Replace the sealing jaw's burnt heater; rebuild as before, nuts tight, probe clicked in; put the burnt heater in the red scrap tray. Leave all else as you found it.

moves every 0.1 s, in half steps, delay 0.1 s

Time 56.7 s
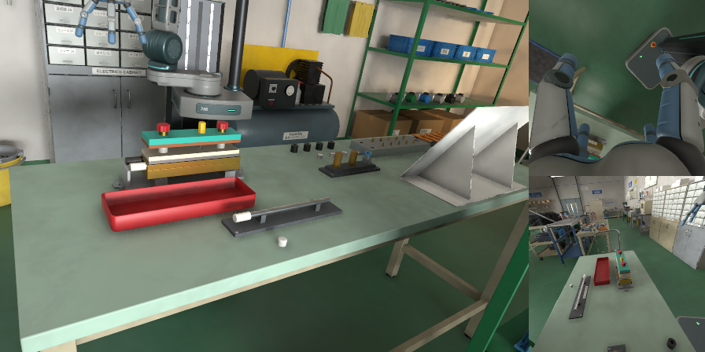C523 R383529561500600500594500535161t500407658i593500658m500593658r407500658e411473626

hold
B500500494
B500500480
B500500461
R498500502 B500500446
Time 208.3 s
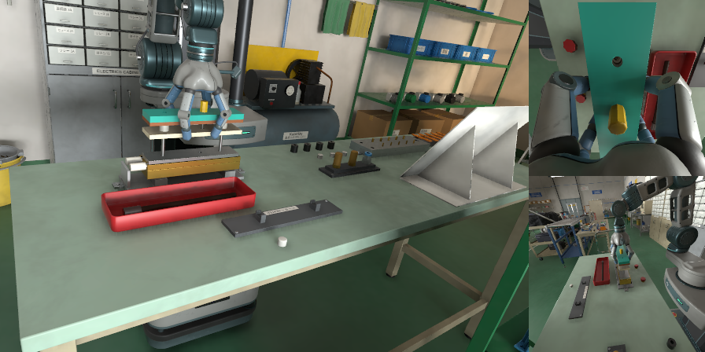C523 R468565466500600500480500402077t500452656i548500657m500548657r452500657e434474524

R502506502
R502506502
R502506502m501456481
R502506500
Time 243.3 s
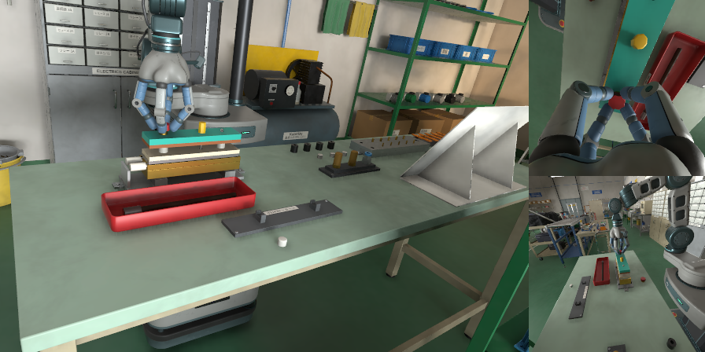C523 R452561455500600500500500400023t500479656i521500657m500521657r479500657e433474521

R502498500500616500500
R502498500500618500500e498500502
R502498500500618500500
R502498500498616500500
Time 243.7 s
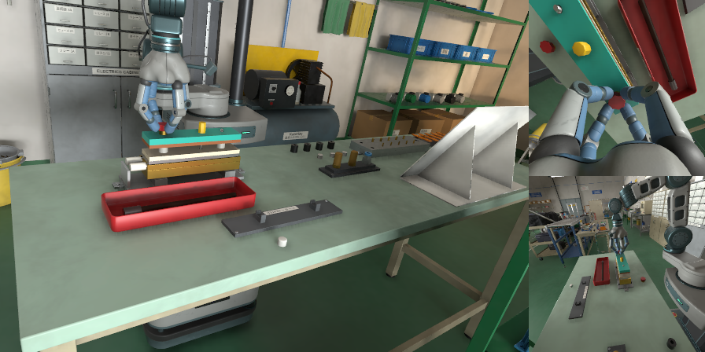C523 R452561455500600500425500433023t500479656i521500657m500521657r479500657e433473521

R502498500500616500500
R502498500500616500500
R502498500500618500500
R502498500500618500500e502500500
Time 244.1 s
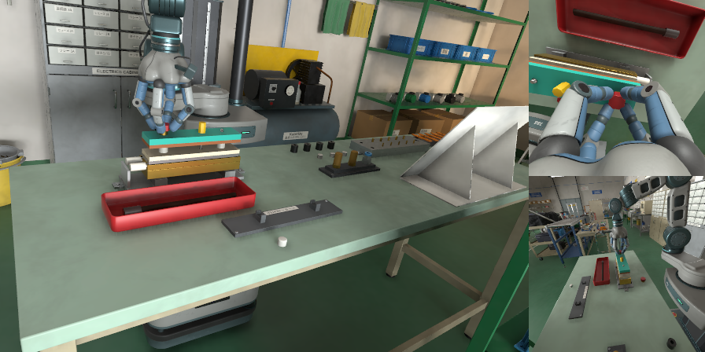C523 R452561455500600500401500511023t500479656i521500657m500521657r479500657e434473521

R502498500500618500500
R502498500500616500500
R502498500500608500500
R502498500500570500500
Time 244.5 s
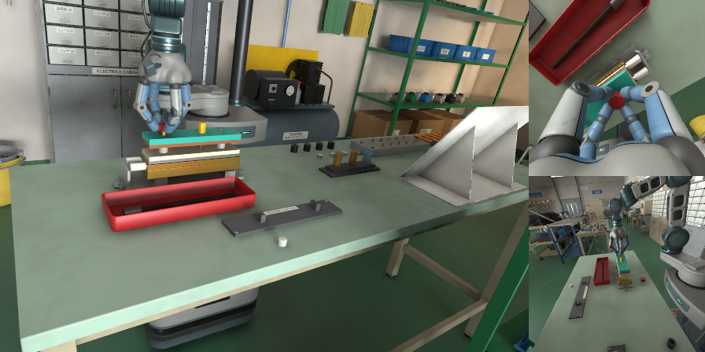C523 R452561455500600500442500581023t500479656i521500657m500521657r479500657e435473521

R502498500500528500500
hold
hold
Rt500509496i482500491m500484492r516500492
R502498500500490500500t500503499i494500498m500495498r506500498
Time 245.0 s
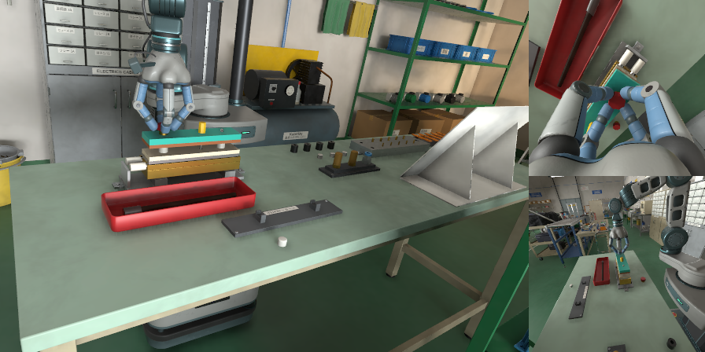C523 R452561455500600500461500592023t500479656i521500657m500521657r479500657e436472521

R502498500500452500500t500499500i501500500m500501500r499500500
R502498500500410500500t500497500i503500500m500503500r497500500
R500500500500386500500t500495500i505500500m500505500r495500500e488502496
R500500500500382500500t500494500i506500499m500506500r494500500
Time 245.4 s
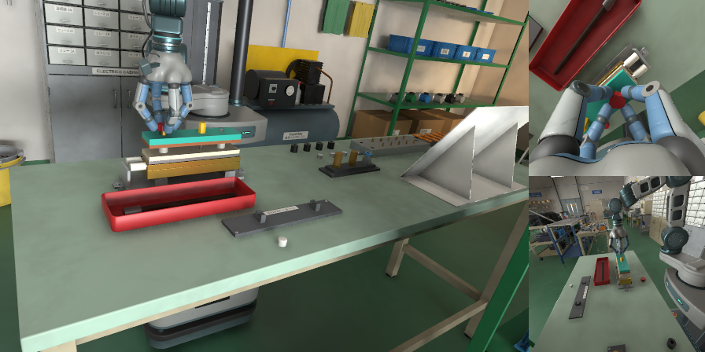C523 R452561455500600500434500575028t500477657i524500658m500523657r477500657e436472521

R498500500500384500500m500506499
R500500498500384500500i503500500m500503500
R500500500500382500500t500499501i501500500
R500500502500382500500r499500500
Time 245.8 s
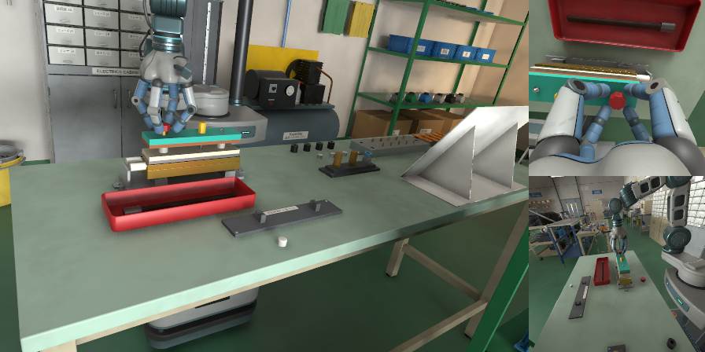C523 R452561455500600500400500500039t500471657i529500657m500529657r472500657e434473521

R500500500502384500500
R500500500502384500500
R500500500500384500500
R500498500500382500500e490506500
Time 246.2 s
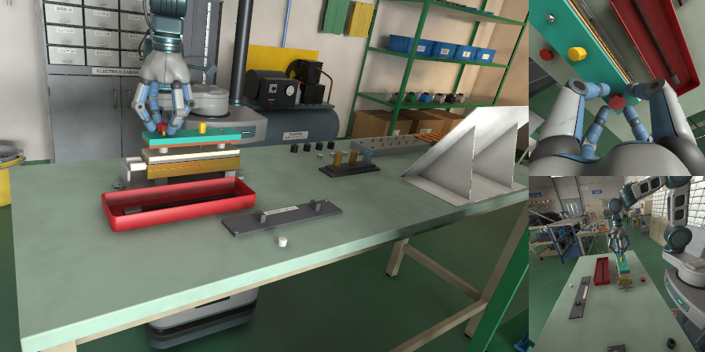C523 R452561455500600500433500425040t500471658i529500657m500530657r471500657e434473521

R500498500500382500500
R500500500500384500500
R502500498500384500500
R500500500500384500500
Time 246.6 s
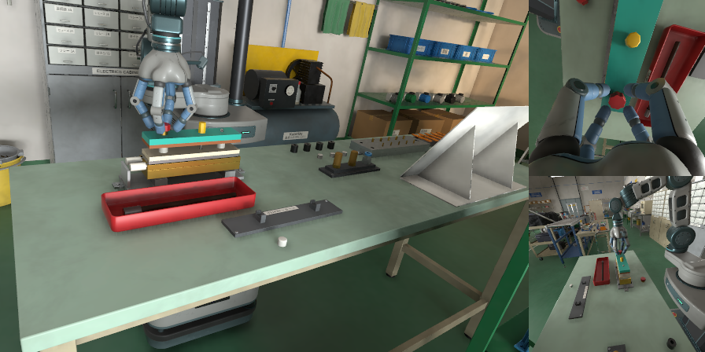C523 R452561455500600500511500401040t500471658i529500657m500530657r471500657e432474521

R498500502502382500500
R500500500500382500500
R502500498500384500500
R500500500500384500500
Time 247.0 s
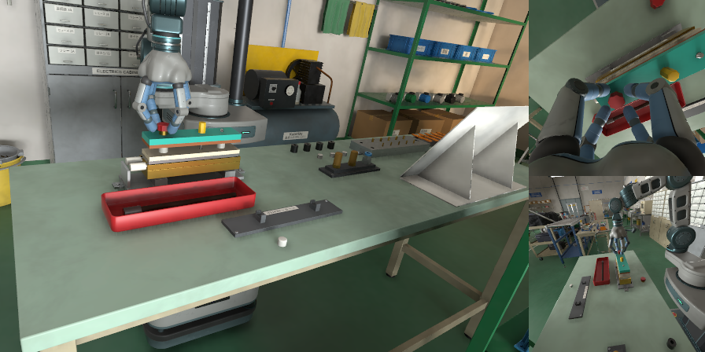C523 R452561455500600500582500443040t500471658i529500657m500529657r471500657e432474521

R500500502500384500500
R500500500500384500500
R500500500500382500500
R500500500500382500500
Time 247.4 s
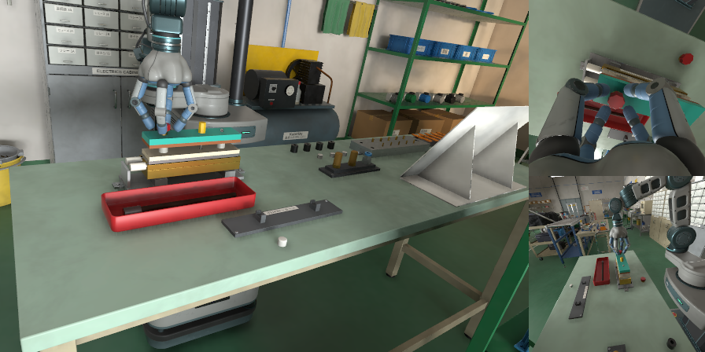C523 R452561455500600500597500522040t500471658i529500657m500529657r471500657e432474521

R500500500498384500500
R500500500498384500500
R500500500500382500500e496506501
R500500500500390500500
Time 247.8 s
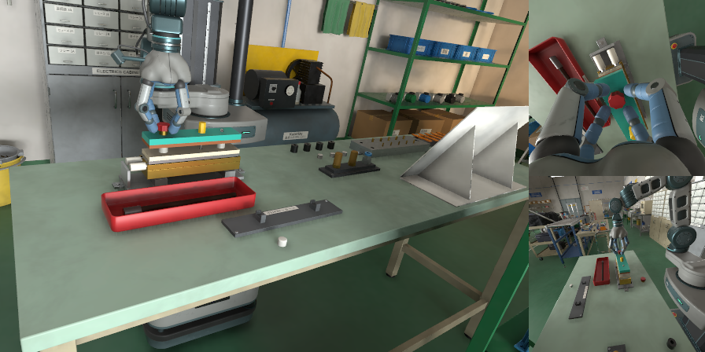C523 R452561455500600500548500588040t500471658i529500657m500529657r471500657e432474521

R500500500500430500500
hold
R500500500500496500500
hold
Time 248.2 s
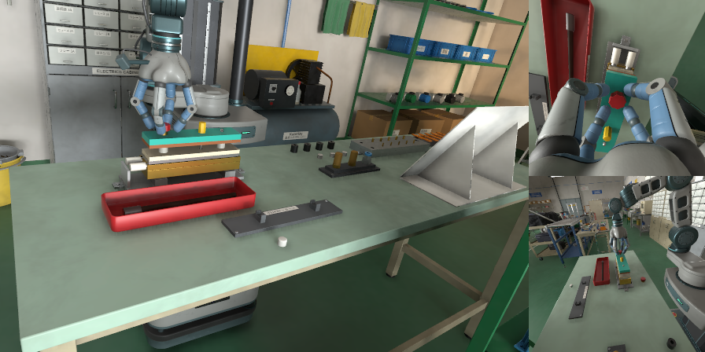C523 R452561455500600500497500600040t500471658i529500657m500529657r471500657e432475521

hold
Rt500513500i488500500m500488500r512500500
hold
Rt500508500i489500500m500489500r511500500
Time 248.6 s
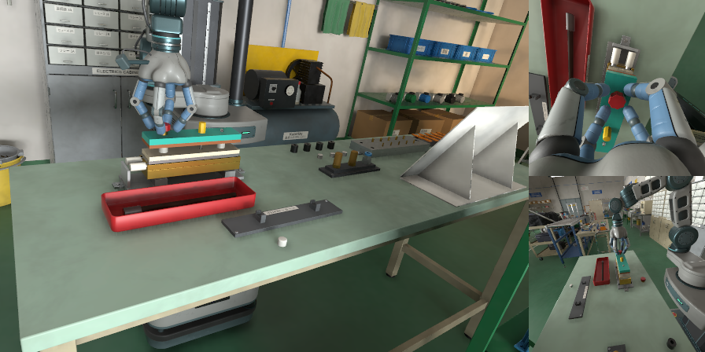C523 R452561455500600500497500600036t500473658i528500658m500528657r473500657e431475521

R502500500500508500500t500509494i486500493m500487493r513500493
R502502500500540500500t500521486i468500479m500469479r530500479
R500502500500576500500t500527482i461500471m500462472r537500472
R500498500500596500500t500527482i460500470m500461471r538500471
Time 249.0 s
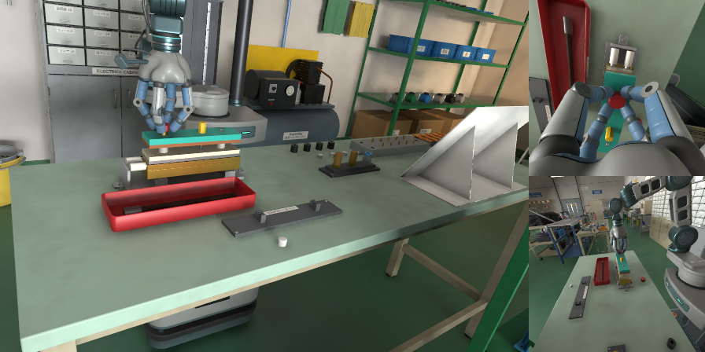C523 R452561455500600500509500600024t500479657i522500658m500521657r479500657e432475521

R502498500500602500500t500531479i456500463m500457464r543500465
R502498500500602500500t500532478i455500461m500456462r544500463
R502496500500600500500i454500461m500455462
R502496500500600500500e498502502
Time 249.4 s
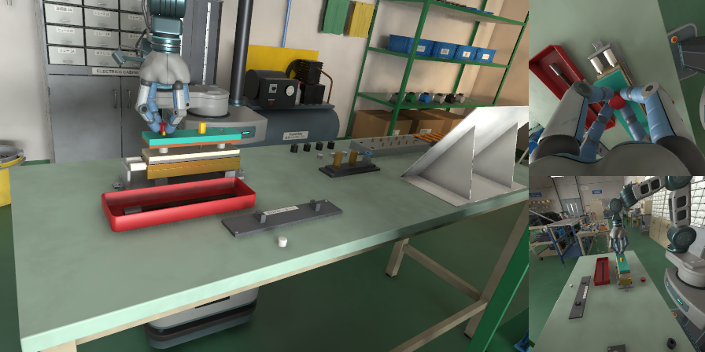C523 R452561455500600500572500570022t500480656i521500657m500520657r480500656e432474521

R502496500500602500500
R502496502500602500500
R502496500500600502500
R502496500500600502500
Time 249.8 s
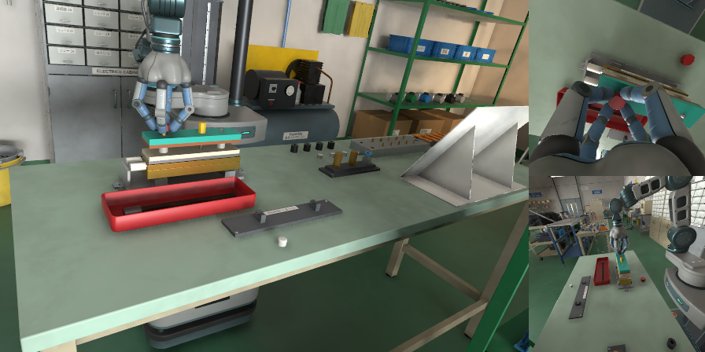C523 R452562455500600500600500504022t500480656i521500657m500520657r480500656e432474521

R502496500500600500500
R502496500500602500500
R502496500500600500500
R502496500500590500500e496500499
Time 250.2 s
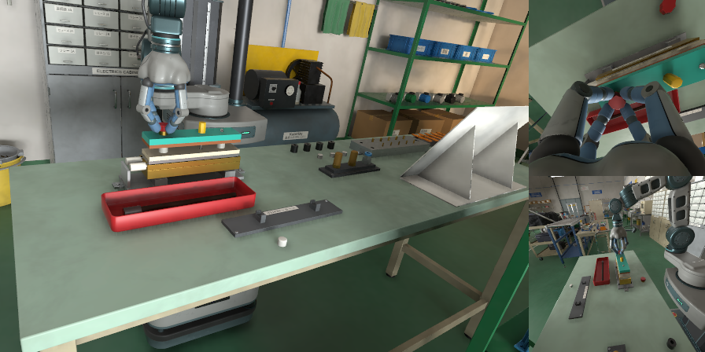C523 R452562455500600500578500437022t500480656i521500657m500520657r480500656e433474521

R502496500500578500500
R502496500500572500500
R502496500500570500500
R502496500500570500500
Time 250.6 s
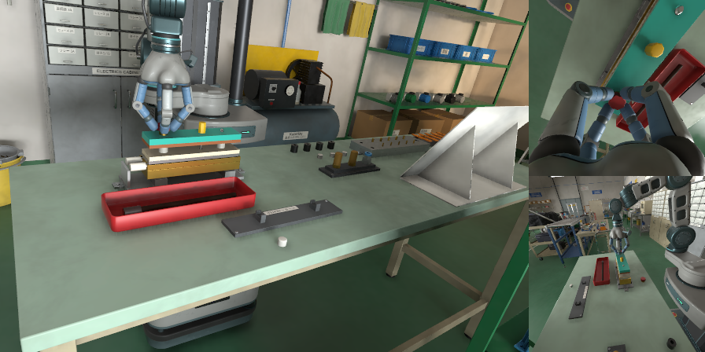C523 R452562455500600500529500404022t500480656i521500657m500520657r480500656e432474521

R502496500500572500500
R502496500500572500500
R502496500500570500500
R502496500500570500500
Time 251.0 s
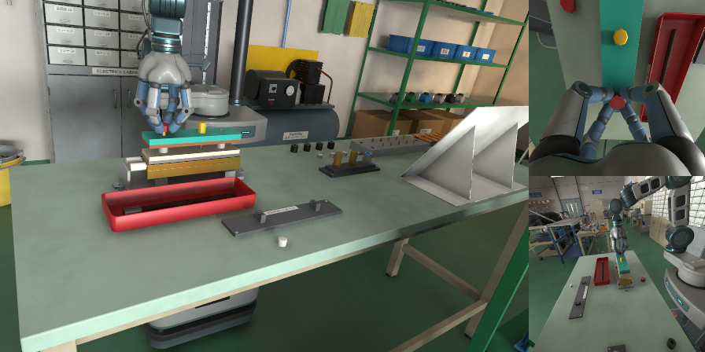C523 R452562455500600500478500403022t500480656i521500657m500520657r480500656e433473521

R502496500500572500500
R502496500500572500500t500531479i454499460r544499462
R502496498500572500500
R502496498500570500500e496502499
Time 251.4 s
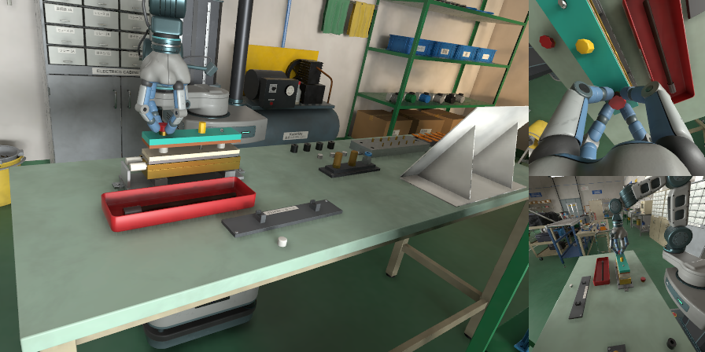C523 R452562455500600500433500426022t500480656i521500657m500521657r480500656e434473521

R502496498500570500500
R502496500498570500500
R502496498500572500500
R502496498500572500500
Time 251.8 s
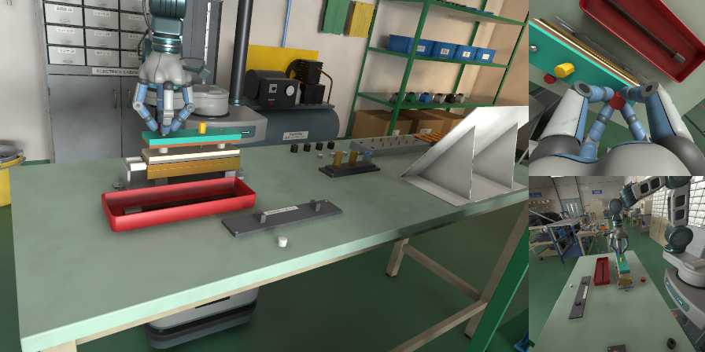C523 R452562455500600500405500469022t500480656i521500657m500521657r480500656e434473521

R502496498500572500500
R502496500498570500500i454499460r544499462
R502496500498570500500i454499460r544499462
R502496500500572500500i454499460r544499463
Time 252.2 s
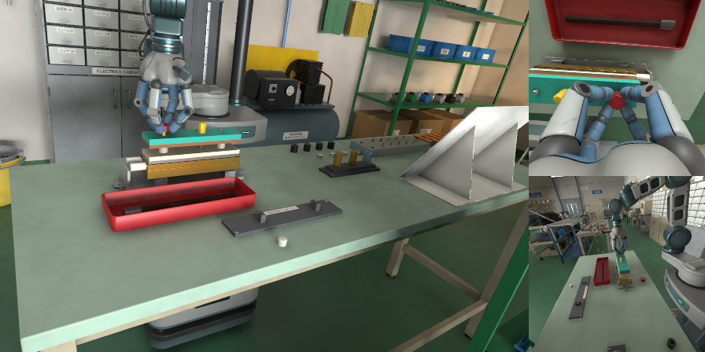C523 R452562455500600500402500520022t500480656i521500657m500521657r480500656e434473521

R502496498500572500500i454499460r544499463
R500496500500570500500i454499460r544499463
R500496500498570500500i454499460r544499463
R500496500498572500500i454499460r544499463e498502502
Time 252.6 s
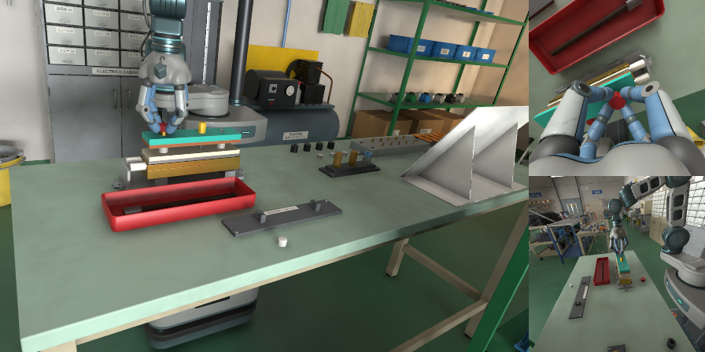C523 R452562455500600500424499565022t500480656i521500657m500521657r480500656e435472521

R500496500500568500500i454499460r544498463
R500496500500542500500i454498460r544498463
R502496500500516500500i454498460r544498463
Rt500529482i456498463m501457465r542498466
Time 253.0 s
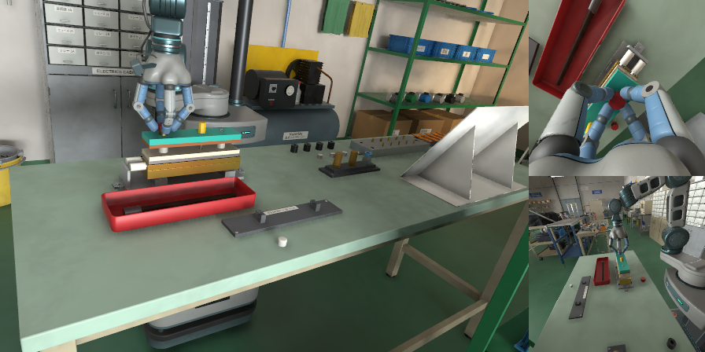C523 R452562455500600500459499591022t500480656i521500657m500521657r480500656e436473521

Rt500524486i462498471m501463473r536498474
Rt500521488i465498474m501466476r533498477
Rt500511495i480499489m500482490r518499490
Rt500501500i499500500m500499500r501500500
R500496500500474500500t500498500i502500500m500502500r498500500
R500498500500426500500t500496500i503500500m500504500r496500500
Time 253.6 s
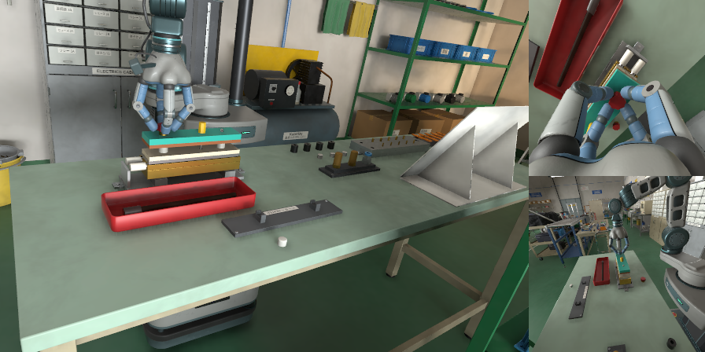C523 R452562455500600500459500591025t500478657i523500658m500522657r479500657e436473521

R500498500500392500500t500495499i505500499m500505499r494500499
R500500500500380500500t500494500i506500500m500505500r493500500
R500500502500378500500i504500500r495500500
R500500502500376500500t500498501r498500501
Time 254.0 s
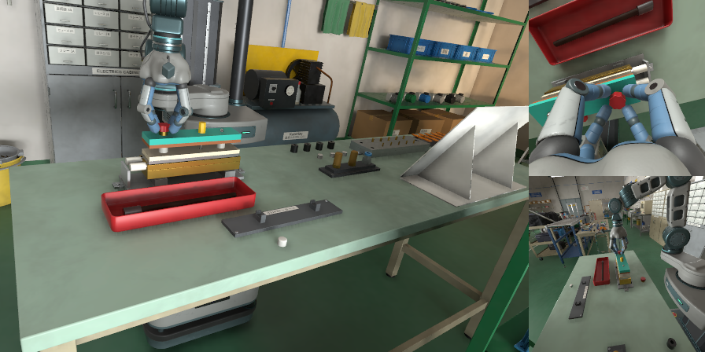C523 R452561455500600500407500538036t500472657i528500657m500528657r472500657e435473521

R500500500500376500500
R500500498502376500500
R500500500502378500500e490504497
R500500500500378500500
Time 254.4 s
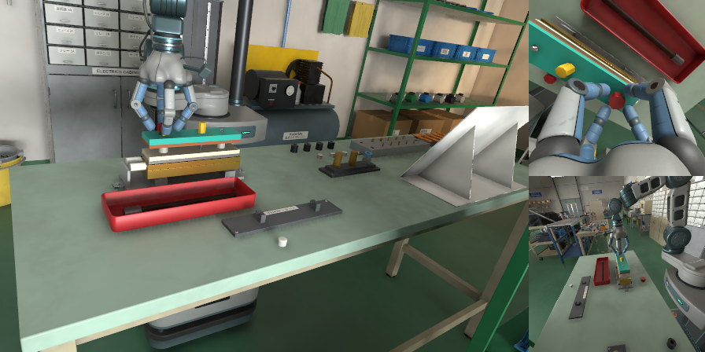C523 R452561455500600500412500452039t500471657i529500657m500529657r471500657e434473521

R498500502500378498500
R500500500500376500500
R500500500500378500500
R500498500500378500500
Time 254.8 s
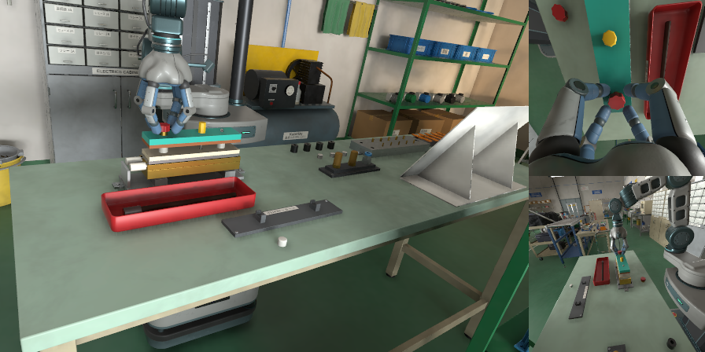C523 R452561455500600500482500402039t500471657i529500657m500529657r471500657e433473521

R500498500500404500500
R500500500500450500500
hold
hold
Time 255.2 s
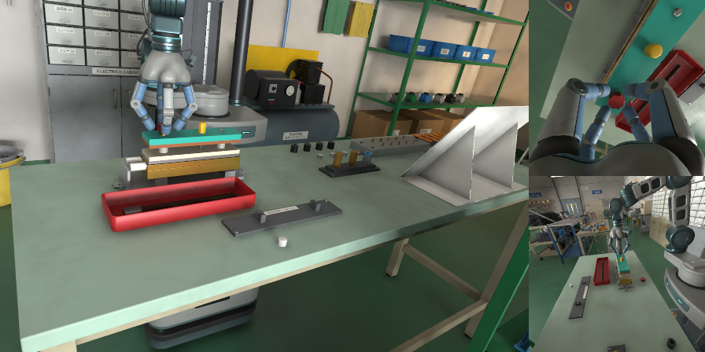C523 R452561455500600500536500407039t500471657i529500657m500529657r471500657e433474521

hold
Rt500512500i489500500m500489500r512500500
hold
Ri489500500m500489500
Rt500508495i488500493m500487493r514500492
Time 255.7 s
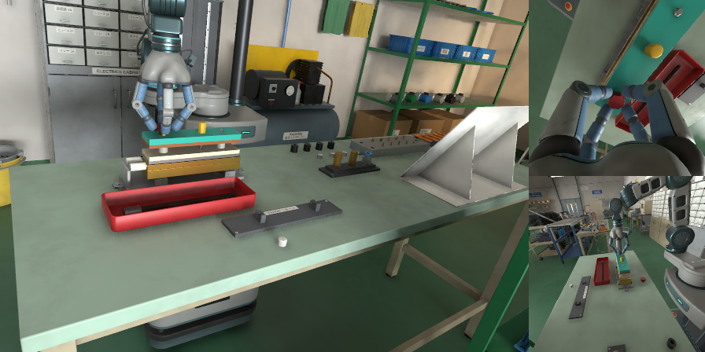C523 R452561455500600500536500407026t500478658i523500658m500523658r477500658e433474521

Rt500521486i470500480m500469479r532500478
Rt500525483i465500474m500464473r537500472
Rt500520488i472500482m500471481r531500480
R502498500500506500500t500522487i469500479m500468478r534500477
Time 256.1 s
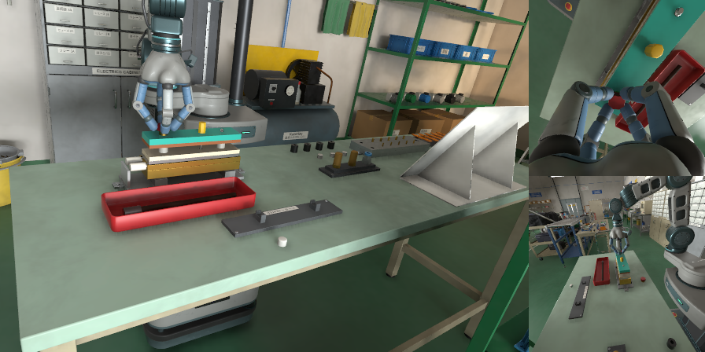C523 R452562455500600500536500407023t500479656i520500656m500521657r479500657e433474521

R502496500500528500500i468500478m500467477r535500476
R502496500500550500500
R502498500500564500500
R502498500500568500500t500526484i464500473m500462472r539500471
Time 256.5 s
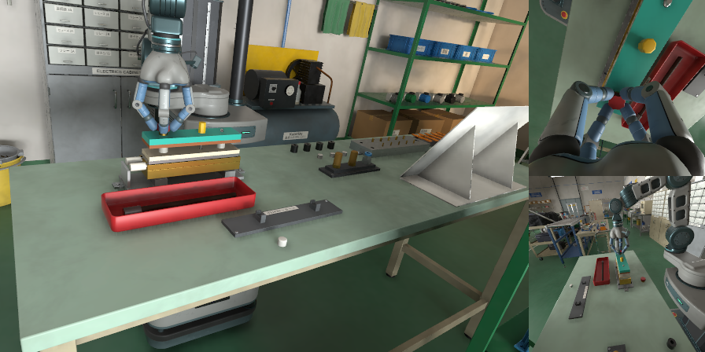C523 R452562455500600500518500402022t500479656i520500656m500521657r479500657e433473521

R502496500500568500500t500529481i460500469m500459468r543500466e496504497
R502496500500568500500t500531478i456500463m500455462r546500460
R500496500500568500500
R500496500500568500500
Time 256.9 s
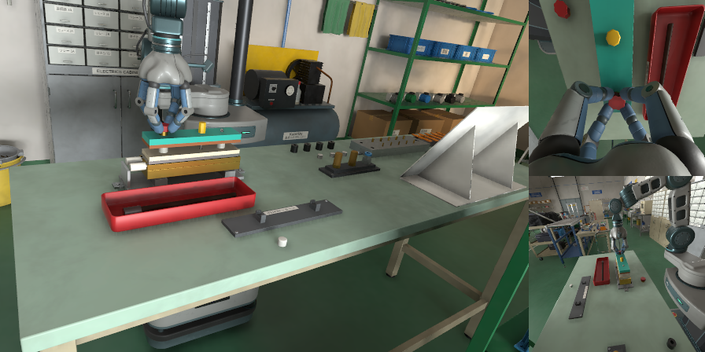C523 R452562455500600500469500405022t500480656i520500656m500521656r479500657e433474521

R500496500500568500500
R502496500500568498500
R502496500500568498500t500529481i459500467m499458466r544500464
R502496500500566500500t500524486i465499475m499463474r538499472
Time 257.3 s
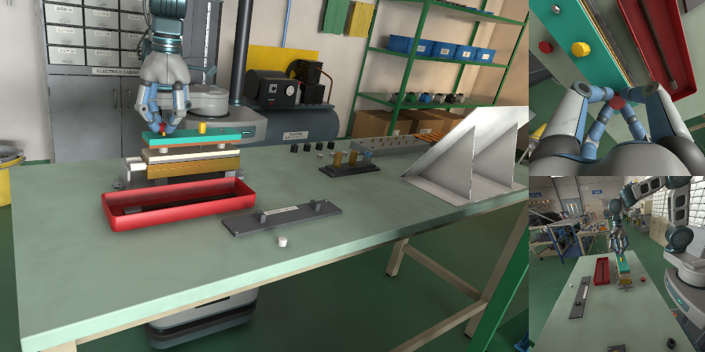C523 R452562455500600500428500431022t500480656i520500656m500521656r479500657e433473521

R502496500500568500500t500523486i467499476m499465475r537499474
R502496500500568500500t500525485i464499474m499462472r539499471
R502496500500568500500t500528482i460499469m499459467r543499466
R502496500500568500500t500531479i456499463m499455462r546499460
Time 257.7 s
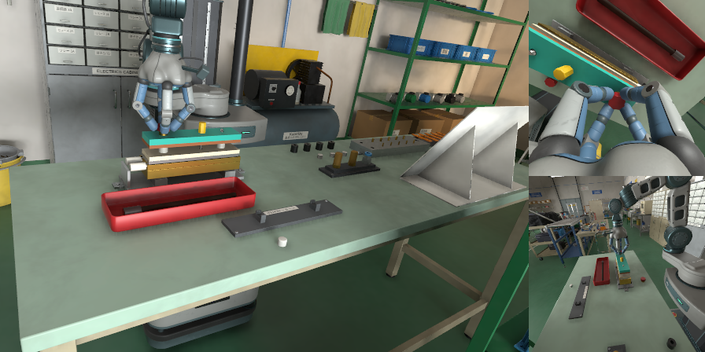C523 R452562455500600500404500472022t500480656i520500656m500521657r479500657e434473521

R502496500500568500500m499455462
R502496500500566498500m499455462
R502496500498552498500m499455462
R502496500498534500500
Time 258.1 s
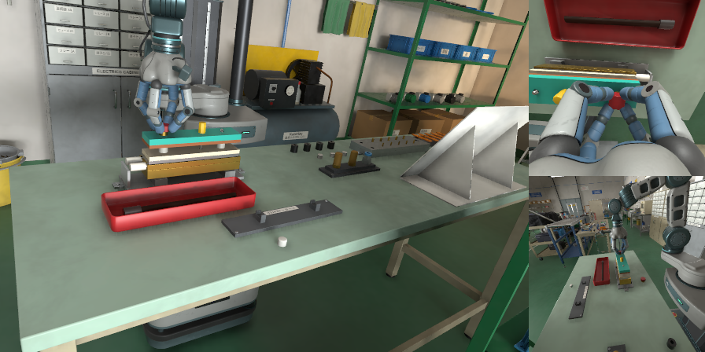C523 R452562455500600501402500520022t500480656i520500656m500521656r479500657e435473521

R500500500500490500500
hold
hold
hold
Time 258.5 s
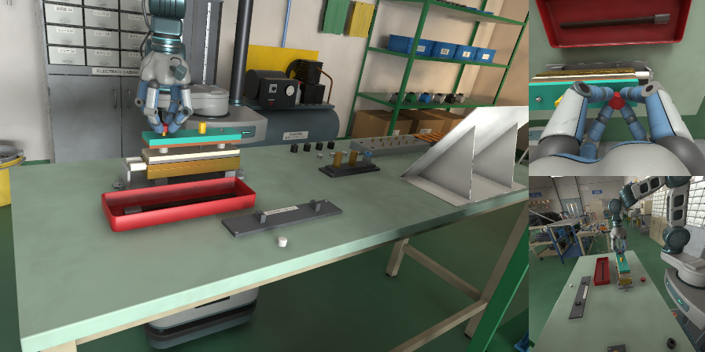C523 R452562455500600500403500523022t500480656i520500656m500520656r479500657e435473521

hold
Rt500521488i469499479m499468478r534499477
Rt500505498i492500496m500492496r509500496
Rt500498500i502500500m500502500r498500500
R500496500t500496500i503500500m500503500r496500500
R502476502t500493500i506500500m500507500r493500500
R501456504500492500500t500490500i510500500m500510500r490500500
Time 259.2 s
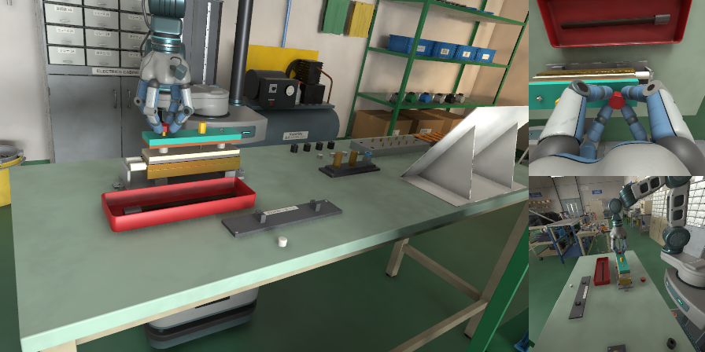C523 R452561455500600500403500523029t500476656i523500657m500524657r476500657e435473521

R506454515500460500500t500492501i509500501r492500500
R509466524500426500500t500496501i506500501m500505500
R513480532502406500500
R513494534502400500500
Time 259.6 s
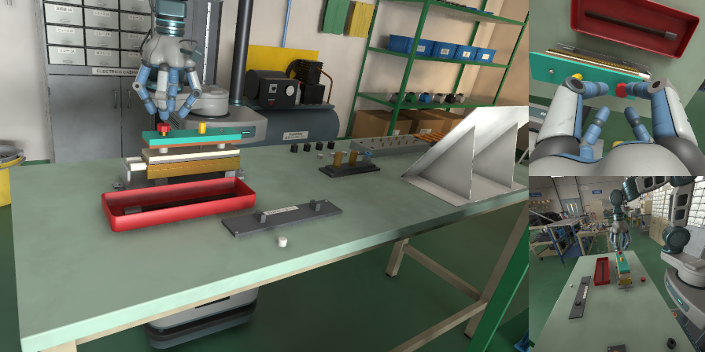C523 R453553458500600500401500488046t500468657i532500657m500532657r468500657e434472526

R515502535500398500500
R515502535500396500500
R515500537502396500500
R513502536502396500500
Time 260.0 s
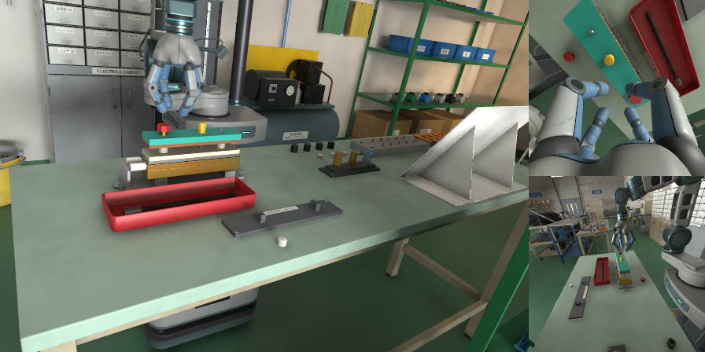C523 R456553466500600500435499424046t500468657i532500657m500532657r467500657e432472531

R513502534502398498500
R513502534500398498500
R515502535500398500500
R515502537500396500500
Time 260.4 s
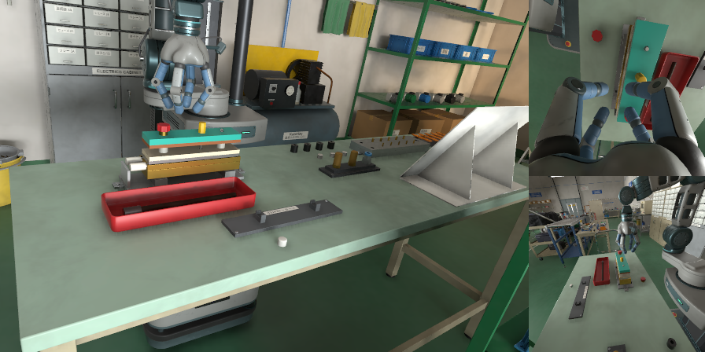C523 R459553473500600500504500400046t500468657i532500657m500532657r467500657e429472536

R515502537502396500500
R513502534502398500500
R513502534502398500500
R515500535500398500500
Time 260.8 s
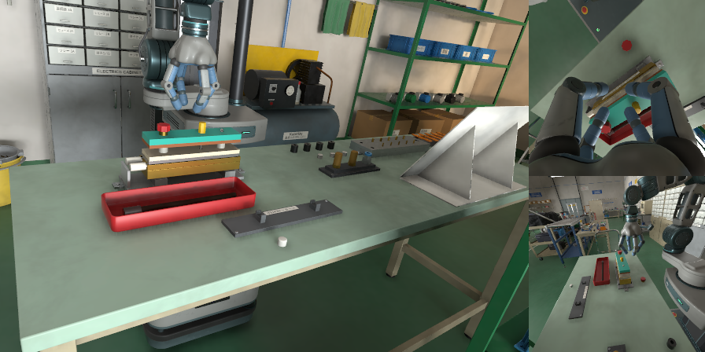C523 R462553481500600500570500429046t500468657i532500657m500532657r467500657e426472541

R515500535500396500500
R513502534500396500500
R513504536502398500500
R515504537502398500500
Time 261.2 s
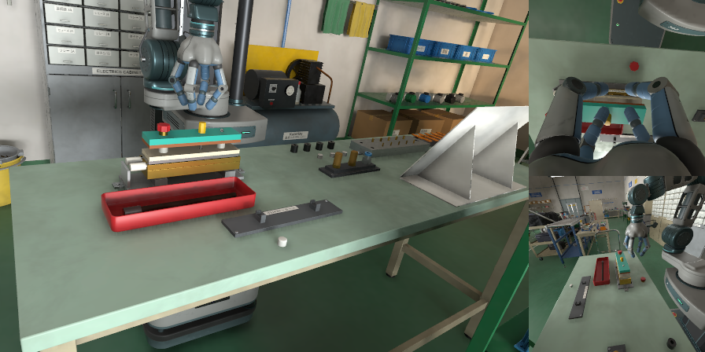C523 R465554488500600499600500496046t500468657i532500657m500532657r467500657e422473544

R515506535500396500500
R515510535500396500500e485496504
R513516534500398500500
R513526536502400500500
